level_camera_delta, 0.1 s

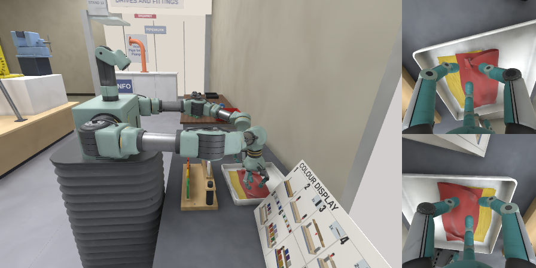R 250 539 749, 9 100 1, -92 8 39, 42, tips 0 -29 147, 25 15 147, -25 14 147. L 241 539 947, 10 100 0, 91 -9 40, 42, tips 0 29 147, 25 -15 147, -25 -14 147. Base. Camera 617, 1 37 93, 100 -1 0

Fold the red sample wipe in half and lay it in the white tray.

R500493500500501501501t500500501i500500500m499501500 L500493499500498501500t500500500i500500500m500500500 B500500500
